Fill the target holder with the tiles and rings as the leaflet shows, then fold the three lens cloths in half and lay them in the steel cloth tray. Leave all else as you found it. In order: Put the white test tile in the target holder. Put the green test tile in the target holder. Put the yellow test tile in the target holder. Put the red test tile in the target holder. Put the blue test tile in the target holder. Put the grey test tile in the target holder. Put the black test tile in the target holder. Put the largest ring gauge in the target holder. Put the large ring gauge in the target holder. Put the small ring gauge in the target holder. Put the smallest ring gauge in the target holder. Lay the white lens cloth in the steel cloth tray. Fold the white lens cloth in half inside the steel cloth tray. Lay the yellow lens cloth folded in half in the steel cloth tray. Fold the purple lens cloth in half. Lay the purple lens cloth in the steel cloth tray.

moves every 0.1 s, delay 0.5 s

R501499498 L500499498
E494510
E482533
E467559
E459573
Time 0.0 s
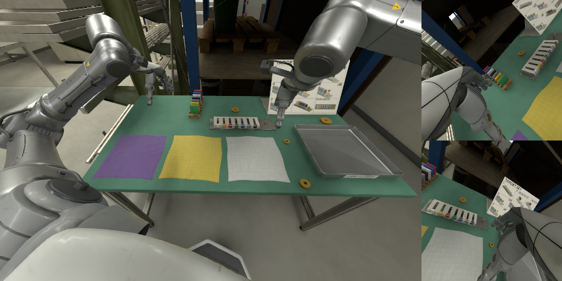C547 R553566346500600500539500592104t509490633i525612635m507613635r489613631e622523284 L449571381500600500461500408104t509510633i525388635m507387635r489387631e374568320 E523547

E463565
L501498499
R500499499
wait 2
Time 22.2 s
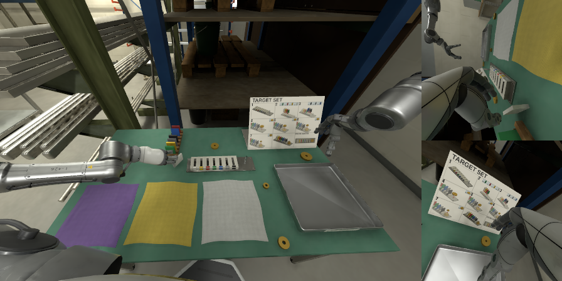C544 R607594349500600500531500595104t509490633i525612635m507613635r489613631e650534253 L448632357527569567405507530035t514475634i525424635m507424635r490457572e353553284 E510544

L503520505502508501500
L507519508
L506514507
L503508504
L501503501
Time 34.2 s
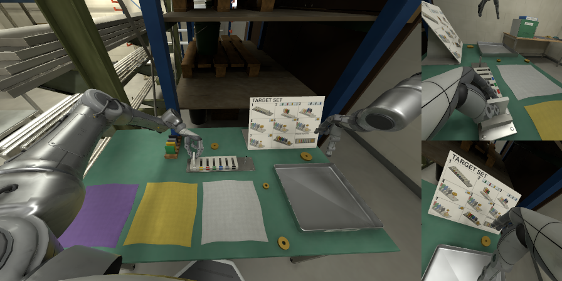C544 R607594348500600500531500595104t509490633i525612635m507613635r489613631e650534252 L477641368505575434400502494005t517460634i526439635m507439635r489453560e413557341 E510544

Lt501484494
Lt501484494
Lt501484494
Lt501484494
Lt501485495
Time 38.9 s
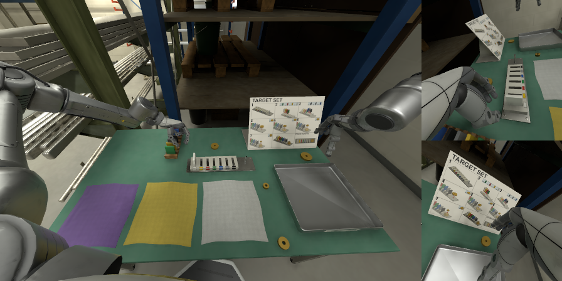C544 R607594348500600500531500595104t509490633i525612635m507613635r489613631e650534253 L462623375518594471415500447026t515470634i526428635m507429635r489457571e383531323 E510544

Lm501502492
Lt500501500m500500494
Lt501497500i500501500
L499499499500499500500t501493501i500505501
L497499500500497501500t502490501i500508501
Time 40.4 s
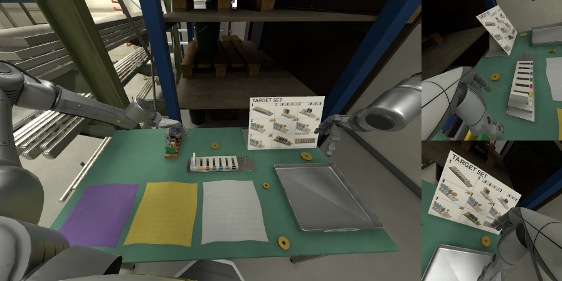C544 R607594348500600500531500595104t509490633i525612635m507613635r489613631e650534253 L458623376517596477427497432044t512489634i517404635m506453580r489457571e381525320 E510544

L493500501502490504500t501494501i500511500
L493499501502490503500t500499500i500502499
L494499501502490503500t500496499i500506499m500500499e508490502
L493499502502489504500t500499500i499502500m501500500e504495501
L492501501502489504500t500497500m500501500e500499500
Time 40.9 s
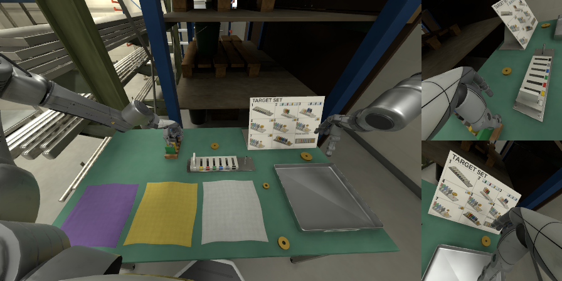C544 R607594348500600500531500595104t509490633i525612635m507613635r489613631e650534253 L454624378515598485442496418022t514475634i517420636m506453580r489457571e383518319 E510544

L492501500502490504500t501497500i500502500m500500501e500501501
L493500500502490504500t500496499i501505499m499500500e502502502
L493500501502489504500t501490497i502511497m500500497r500499497e500503501
L493500501503489504500t500500501i500501500m500499500r500500501e499505501
L493500501502490504500t500498500i500502500m501500500r499500500e499507502
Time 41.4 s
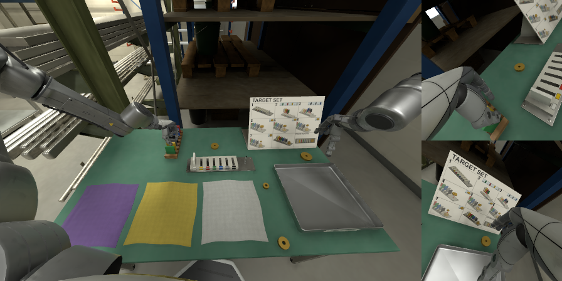C544 R607594348500600500531500595104t509490633i525612635m507613635r489613631e650534253 L451624379512599490458496409013t515470634i517429635m507453580r489457571e385513319 E510544

L493501501502490504500t499505502i499495502m500500502r500500502e499507503
L493503501502489504500t500502501e499511504
L493505502502489504500e499514505
L494508501502490503500e499517506
L496513500502494502500e498520506
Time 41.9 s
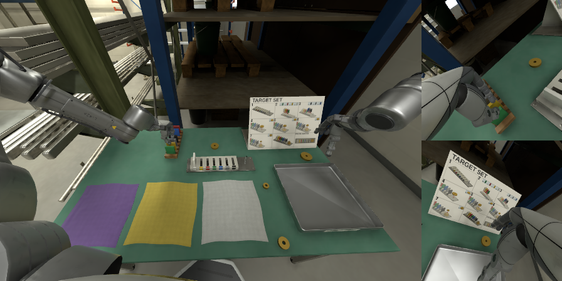C544 R607594348500600500530500595104t509490633i525612635m507613635r489613631e650534253 L447624380507600495477497403002t516463633i518437634m507453578r489456569e384514318 E510544

L498517499501497501500e498524506
L499514499e498520504
L499507499e497513501
L499503499
hold
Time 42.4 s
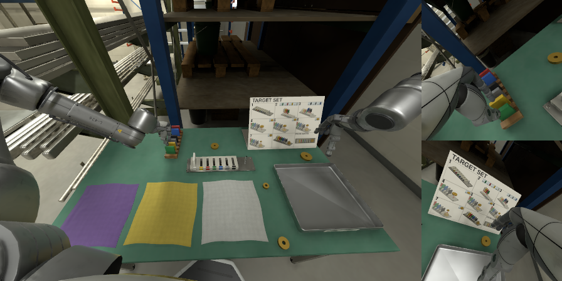C544 R607594348500600500531500595104t509490633i525612635m507613635r489613631e650534253 L443628382501600499498499400009t516467635i517432636m507453580r489456571e382523320 E510544

hold
hold
L500499499
hold
L500499499
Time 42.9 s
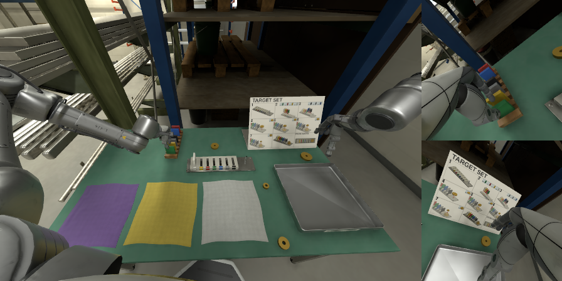C544 R607594348500600500531500595104t509490633i525612635m507613635r489613631e650534253 L442633382500600500500500400009t516467635i517432636m507453580r489456571e380529320 E510544

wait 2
L500500499
L500501499
L500503499e500508502
L500504499e498511501
L499504499e497510500
L499505499
L499505499
L500505499
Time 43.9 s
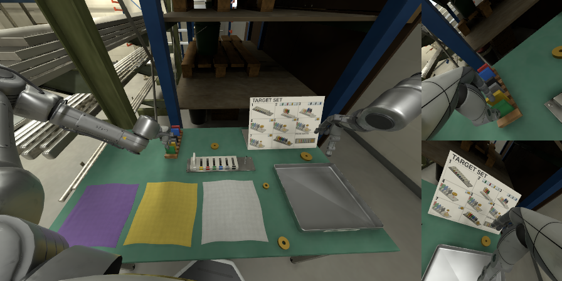C544 R607594348500600500531500595104t509490633i525612635m507613635r489613631e650534253 L443634382500600500499500400009t516467635i517432636m507453580r489456571e380530320 E510544

L500504499
L500504499
L500503499
hold
hold
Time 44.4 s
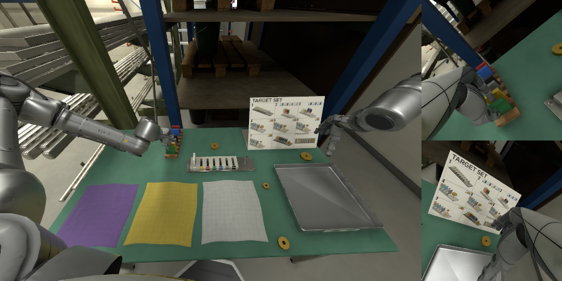C544 R607594348500600500531500595104t509490633i525612635m507613635r489613631e650534253 L442636382500600500499500400009t516467635i517432636m507453580r489456571e379533320 E510544

hold
Lt501495500i500503500
Lt501493500i500505500
Li500506500
Lt501494500i501506500
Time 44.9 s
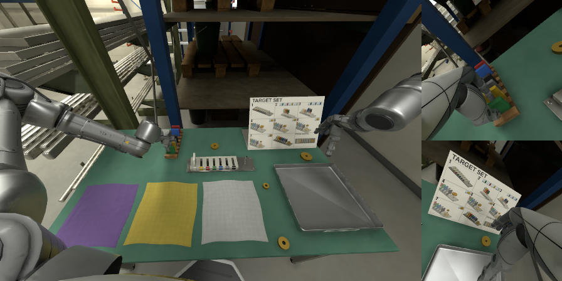C544 R607594348500600500531500595104t509490633i525612635m507613635r489613631e650534253 L443638382500600500499500400009t516467635i517432636m507453580r489456571e379535321 E510544

Lt501495500i501506500
Lt501496499i501504499
Lt501490496i502510496m500500498r500500498
L499500499t502484493i503516493m500500496r500500497
Lt502482493i503517493r500500497
Lt502483493i502517493m500500497r500500497
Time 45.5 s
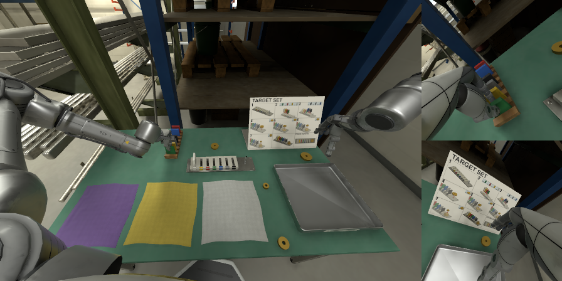C544 R607594348500600500531500595104t509490633i525612635m507613635r489613631e650534253 L443638382500600500499500400000t517461635i517437636m507453580r489456571e379535321 E510544

Lt502483494m500500497r500500497
Lt502483494m500500497r500500497
Lt502483494m500500497r500500497
L500498499t502483494m500500497r500499497
L500496499t502483494m500500497r500499497
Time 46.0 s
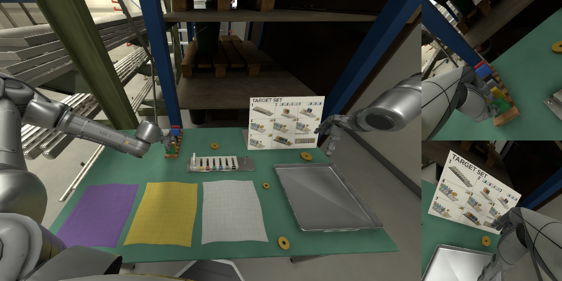C544 R607594348500600500531500595104t509490633i525612635m507613635r489613631e650534253 L443638382500600500499500400000t517459634i519439636m507453577r489456568e379535321 E510544

L500494499t502483494m500500497r500499497
L500492499t502483494m500500497
L500490499t502483494m500499497r500499498
L499490499t502483494
L499491499t502483494r500499499
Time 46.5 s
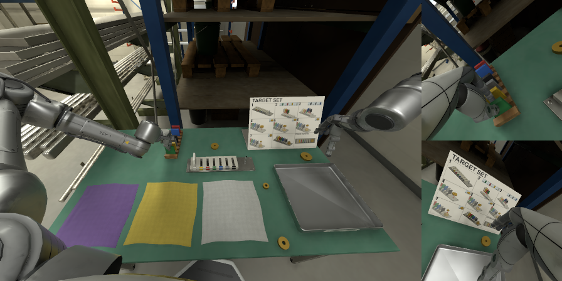C544 R607594348500600500531500595104t509490633i525612635m507613635r489613631e650534253 L443638382500600500499500400000t517459634i517439635m507453572r489455564e379535320 E510544

L500492499t502483494
L500494499t502483494
Lt502483494
Lt502483494
Lt502483494
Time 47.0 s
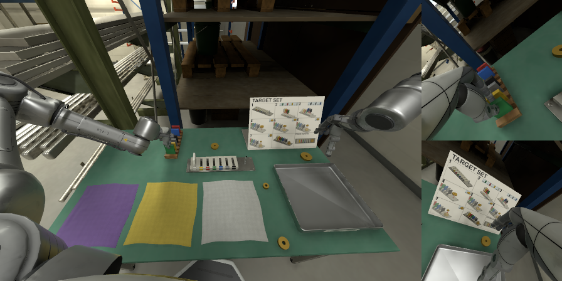C544 R607594348500600500531500595104t509490633i525612635m507613635r489613631e650534253 L442634382500600500499500400000t517459634i517439635m507452568r489454560e378532319 E510544

Lt502483494
L500498499t502483494
L500494499t502483494
L500487499t502483494e503491500
L500479499t502483494e501485497
L500472499t502483494e499483494
L501467498500501501500t502483494e498481492
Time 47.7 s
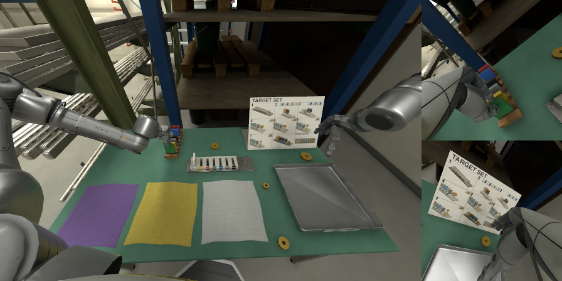C544 R607594348500600500531500595104t509490633i525612635m507613635r489613631e650534253 L443632382500600500499500400000t517459634i517439635m507452568r489454560e378531319 E510544

L505469497500504501500t502483494e499482493
L512477496500509500500t502483494e502486497
L517487495500513500500t502483494e504491501
L520494494500514500500t502483494
L520499494500514500500t502483494
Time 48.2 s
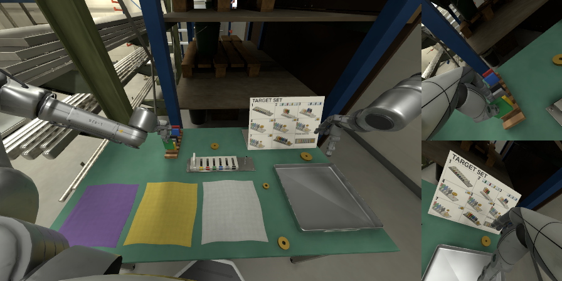C544 R607594348500600500531500595104t509490633i525612635m507613635r489613631e650534253 L443621382500600500499500400000t517459634i517439635m507452568r489454560e377524315 E510544

L519499494500515500500t502483494
L519499493500515500500t502483494
L520499493500515499500t502483494
L520500494500514499500t502483494
L519500494500514500500t502483494e510497508
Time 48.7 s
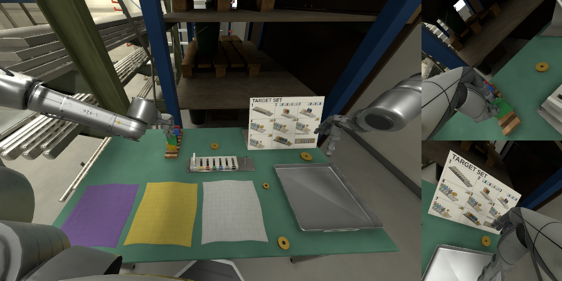C544 R607595348500600500531500595104t509490633i525612635m507613635r489613631e650535253 L452614379499600500477500403000t517459634i517439635m507452568r489454560e378520315 E510544

L520500494500515500500t502483494e513495509
L519499494500515499500t502483494
L519499493500514499500t502483494
L519499493500514500500t502483494
L519500494500514500500t502483494
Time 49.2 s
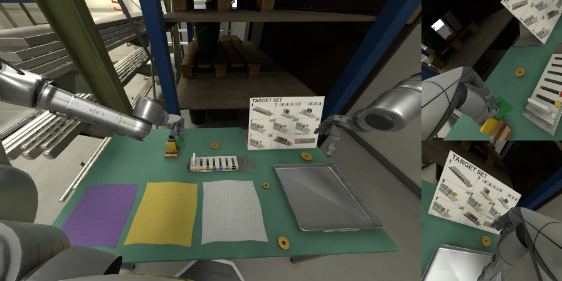C544 R607594348500600500531500595104t509490633i525612635m507613635r489613631e650534253 L463615376499600500451500413000t517459634i517439635m507452568r489454560e382519318 E510544

L519500494499514500500t502483494
L520500494500515500500t502483494
L520499494500515500500t502483494
L519499493500514499500t502483494
L519499494500514499500t502483494
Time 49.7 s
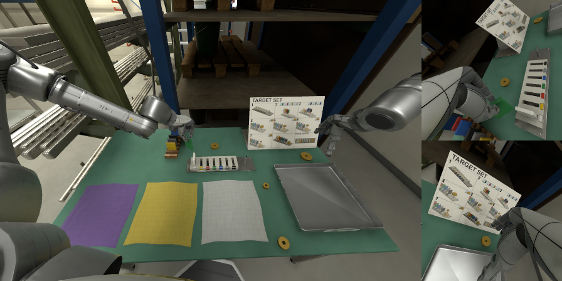C544 R607594348500600500531500595104t509490633i525612635m507613635r489613631e650534253 L473615374499600501429500429000t517459634i517439635m507452568r489454560e388517323 E510544

L519500494500514500500t502483494
L520499494500515500500t502483494
L519500493500515500500t502483494
L519500493500514500500t502483494
L519500494500514500500t502483494
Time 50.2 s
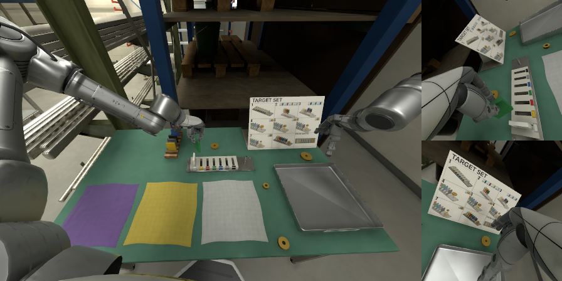C544 R607594348500600500531500595104t509490633i525612635m507613635r489613631e650534253 L483615371499600500414500448000t517459634i517439635m507452568r489454560e396513326 E510544

L519500493499514500500t502483494
L518504494500514500500t502483494
L517512494500513500500t502483494
L513520495500510500500t502483494
L506525498500505500500t502483494
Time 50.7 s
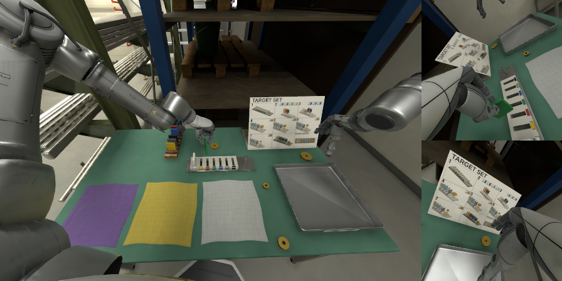C544 R607594348500600500531500595104t509490633i525612635m507613635r489613631e650534253 L495616368499600501403499477000t517459634i517439635m507452568r489454560e413506332 E510544

L500526499t502483494
L498522499500500499500t502483494
L498516499t502483494
L499509499t502483494
L499504499t502483494
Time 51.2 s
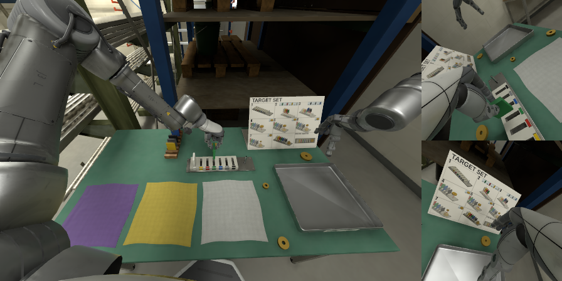C544 R607594348500600500531500595104t509490633i525612635m507613635r489613631e650534253 L503624366498600500400498497000t517459634i517439635m507452568r489454560e425510337 E510544

L499502499t502483494
L499500499t502483494
Lt502483494
Lt502483494
Lt502483494
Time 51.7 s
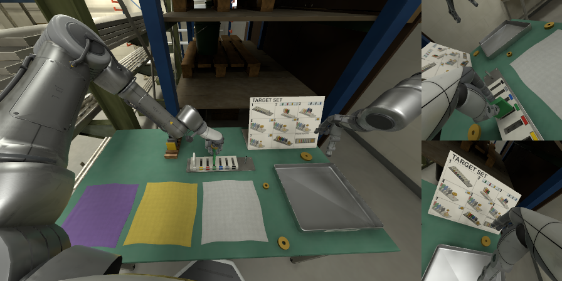C544 R607594348500600500531500595104t509490633i525612635m507613635r489613631e650534253 L503632366499600500400499497000t517459634i517439635m507452568r489454560e423519339 E510544

Lt502483494
Lt502483494
L498499499t502483494
Lt502483494
Lt502483494
Lt502483494
Lt502483494
L499500498500500499500t502483494
L498501498500499498500t502483494
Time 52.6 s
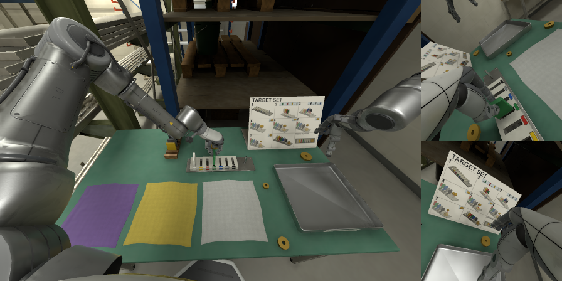C544 R607594348500600500531500595104t509490633i525612635m507613635r489613631e650534253 L503632366499600500400499497000t517459634i517439635m507452568r489454560e423519339 E510544

L498502498t502483494
L498502498t502483494
L499501499t502483494
L499501499t502483494
L499502499t502483494i503517493
L499503499t502483494
L499503499t502483494
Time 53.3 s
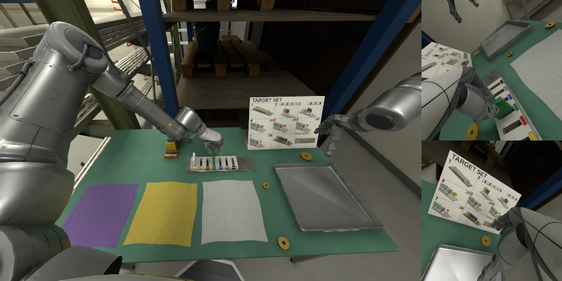C544 R607594348500600500531500595104t509490633i525612635m507613635r489613631e650534253 L503633365501600500400501496000t517459634i517439635m507452568r489454560e421521340 E510544

L499504499t502483494
L499504499t502483494
L499504499t502483494
L499505499t502483494
L499505499t502483494
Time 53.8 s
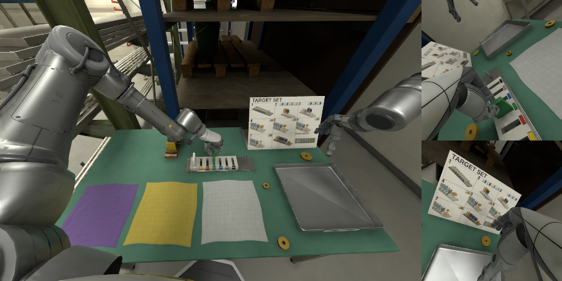C544 R607594348500600500531500595104t509490633i525612635m507613635r489613631e650534253 L503634365501600500400501496000t517459634i517439635m507452568r489454560e420523340 E510544

L498504499t502483494
L499502499t502483494
L499501499t502483494
Lt502483494
Lt502483494
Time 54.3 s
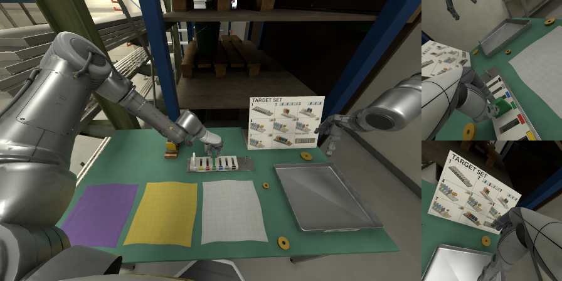C544 R607594348500600500531500595104t509490633i525612635m507613635r489613631e650534253 L503637365501600500400501496000t517459634i517439635m507452568r489454560e420526341 E510544

Lt502483494
Lt501486496i502514495
Lt501495498i501505498
Lt500500499i500499500
Lt500501500
hold
Lt500501500i500499500
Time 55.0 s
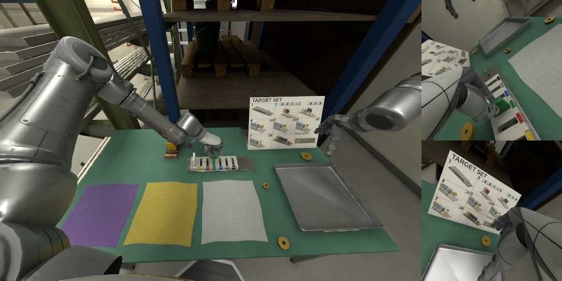C544 R607594348500600500531500595104t509490633i525612635m507613635r489613631e650534253 L503638365501600500400501496000t517460634i517439635m507452568r489454560e420527341 E510544

Lt500502500i500498500
Lt499504500i499495500
Li499496500
Li499498500m500502504r500502505
L499499499m500501508r500503507
L499497499t500501500m500500506r500503507
L499495499m500500503r500501506
L499492499m500500502r500500504
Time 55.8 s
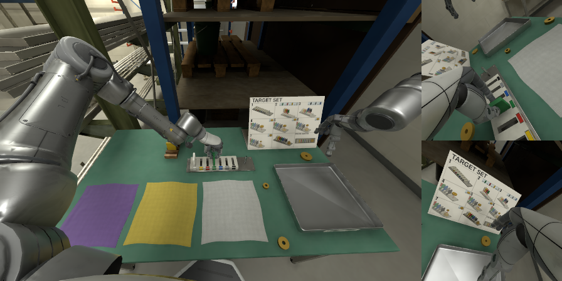C544 R607594348500600500531500595104t509490633i525612635m507613635r489613631e650534253 L503638365501600500400501496005t516464634i517434635m507452568r489454560e420527341 E510544

L499489499m500499504
L499487499r500500502
L499487499m500500502r500500501
L499490499m499500502
L499493499i500499500
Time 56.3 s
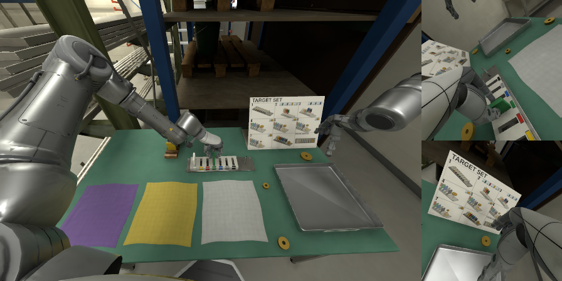C544 R607594348500600500531500595104t509490633i525612635m507613635r489613631e650534253 L503637365501600500400501496007t516466634i516433636m507453575r489457569e420525340 E510544

L499496499m500500502
hold
hold
L495497501500498500500t500501500
L491494502500495500500
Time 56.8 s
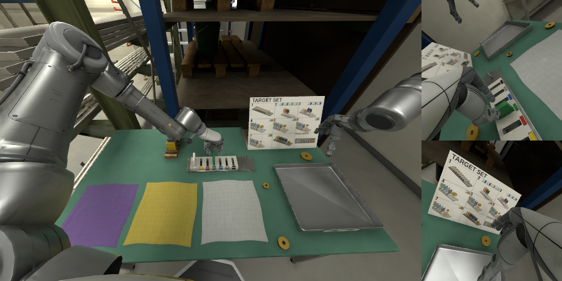C544 R607594348500600500531500595104t509490633i525612635m507613635r489613631e650534253 L503631365501600500400501496007t516466634i517433636m507453579r489457571e420520339 E510544

L484490504500490500500
L479487506500486500500
L476487508500484500500
L476489508500483500500
L477491508500483500500
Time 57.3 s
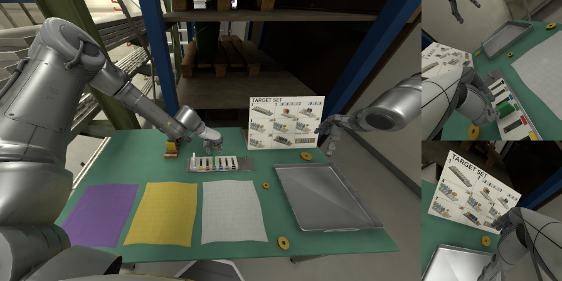C544 R607594348500600500531500595104t509490633i525612635m507613635r489613631e650534253 L501630366501600500400501493008t516467634i517432636m507453581r489457571e420519339 E510544

L477494509500483500500
L477497508500484500500
L476498508500484500500
L476499508501484500500e480511491
L476500509501483500500
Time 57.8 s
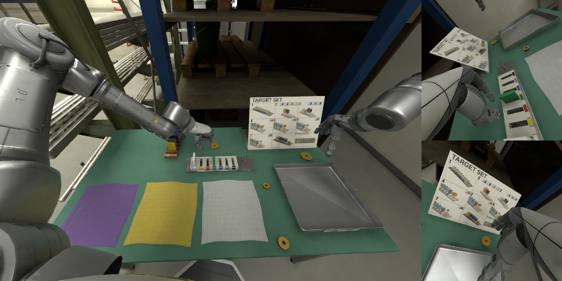C544 R607594348500600500530500595104t509490633i525612635m507613635r489613631e650534253 L489624371501600500407501463009t516467634i517432636m507453581r489457571e402520332 E510544

L477500508500483500500
L477499508500484500500
L477499508500484500500
L476500508500483500500
L477499508500484501500
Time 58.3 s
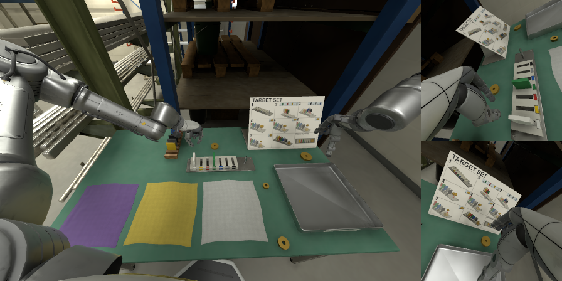C544 R607594348500600500530500595104t509490633i525612635m507613635r489613631e650534253 L478623375501600500421501439009t516467634i517432636m507453581r489457571e392525328 E510544

L477499508500484501500
L477499508501483500500
L476500508501483500500e495502496
L476500508500484501500
L477499509500484501500
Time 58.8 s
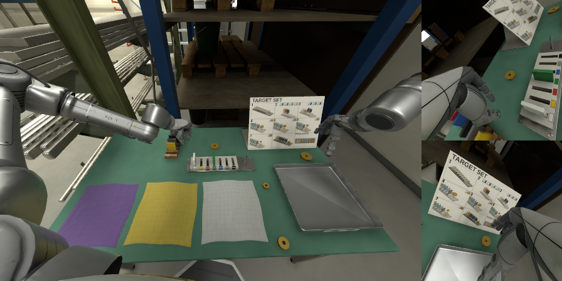C544 R607594348500600500530500595104t509490633i525612635m507613635r489613631e650534253 L464623381500600500446500416009t516467634i517432636m507453581r489457571e382529322 E510544

L477499509500483500500
L477500508500483500500
L479506507500485501500
L483513506500488501500
L490519503500492500500
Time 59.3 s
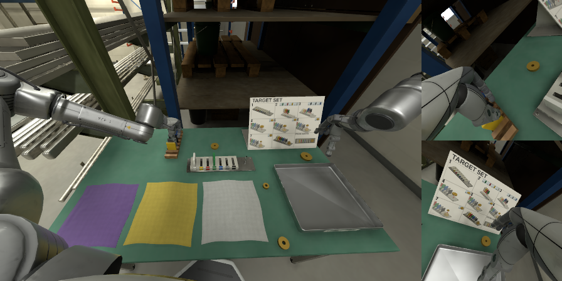C544 R607594348500600500531500595104t509490633i525612635m507613635r489613631e650534253 L452623386500600500474500403009t516467634i517432636m507453581r489457571e379530319 E510544

L496520501
L499516499
L499509499e505505505
L500504498
hold
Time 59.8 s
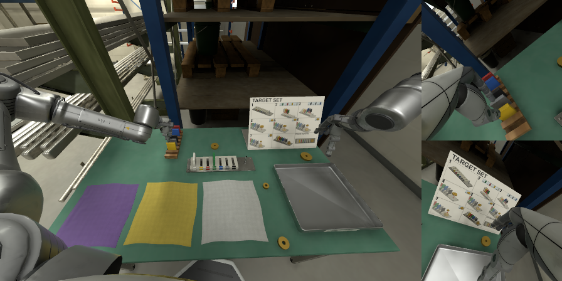C544 R607594348500600500531500595104t509490633i525612635m507613635r489613631e650534253 L442629389501600499499499400009t516467634i517432636m507453581r489457571e378534319 E510544

L500499499
hold
hold
hold
L500500499
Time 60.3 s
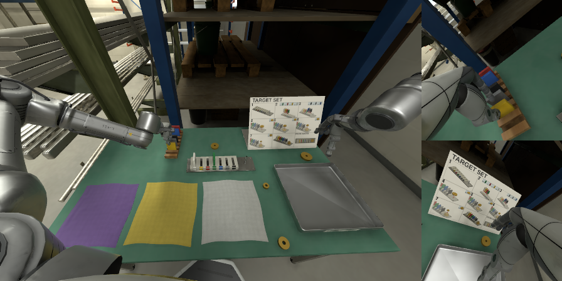C544 R607594348500600500531500595104t509490633i525612635m507613635r489613631e650534253 L442634389500600500499500400009t516467634i517432636m507453581r489457571e378537320 E510544

L501502499501500501500
L501503498
L500504498
L499505499
L499505499
L500504499
L500503500
L500503499
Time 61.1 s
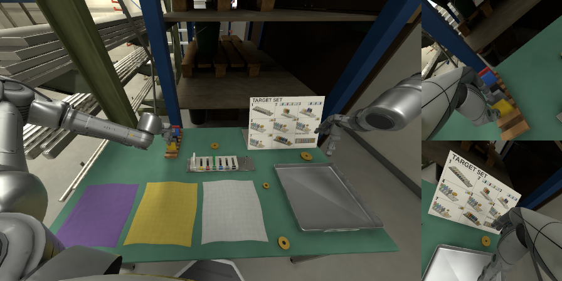C544 R607594348500600500531500595104t509490633i525612635m507613635r489613631e650534253 L443635389499600500499500400009t516467634i517432636m507453581r489457571e379538321 E510544

L500502499
L499501499
L499500499
hold
hold
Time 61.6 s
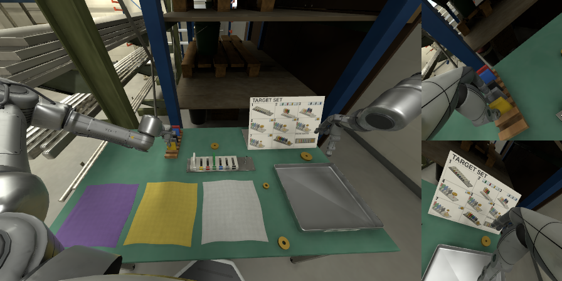C544 R607594348500600500531500595104t509490633i525612635m507613635r489613631e650534253 L442637390499600500499500400009t516467634i517432636m507453581r489457571e379540321 E510544

hold
Lt500498500i500502500
Lt501495500i501505500
Lt501495500
Lt501495500i501506500
Lt501496500i500505500
Lt501496500i500506500
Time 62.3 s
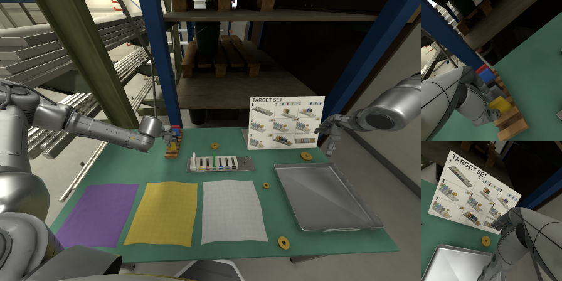C544 R607594348500600500531500595104t509490633i525612635m507613635r489613631e650534253 L442638389499600500499500400008t516467634i517432636m507453581r489457571e379540321 E510544

Lt500496498i500505498m500500499
Lt501490496i502510495m500500497r500499497
Lt502483494i503516493m500500496r500500497
Lt502483494r500500497
L500499499t501484494m500500497r500500497
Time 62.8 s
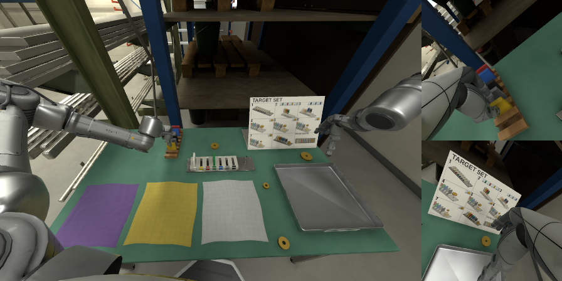C544 R607594348500600500531500595104t509490633i525612635m507613635r489613631e650534253 L442638390499600500499500400000t516462635i517438636m507453581r489457571e379540321 E510544

Lt501484495m500500497r500500497
Lt501485495m500500497r500500497
Lt501485495m500500497r500499497
Lt501484494m500500497r500499497
Lt501484494m500500497r500499497
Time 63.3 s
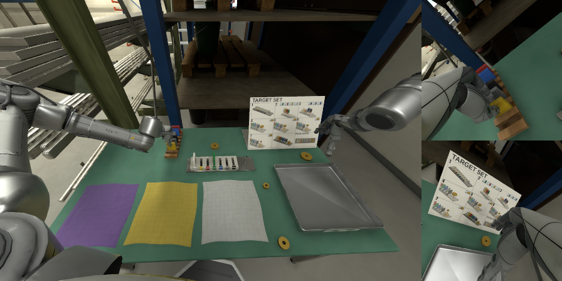C544 R607594348500600500531500595104t509490633i525612635m507613635r489613631e650534253 L442638389499600500499500400000t517460634i517440635m507452577r489457568e379540321 E510544

L500495499t501484494m500500497r500499497
L500490499t501485494m500500497
L500483499t501485494m500500497r500499499
L499476499t501485495m500499498r500499499
L499469499t501485495e498480495
